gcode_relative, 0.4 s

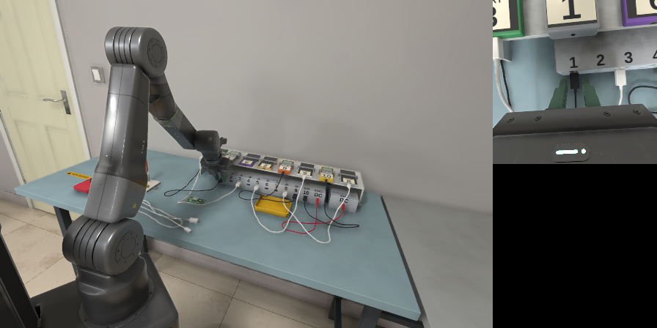R 522 264 42, 40 26 -88, 55 -83 0, 25. Base. Camera 44 -508 505, 57 72 -40, 80 -60 5

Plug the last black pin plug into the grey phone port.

G91 G1 X-20.7 Y24.2 Z51.3 A-0.8 B1.5 C1.3 S18.6
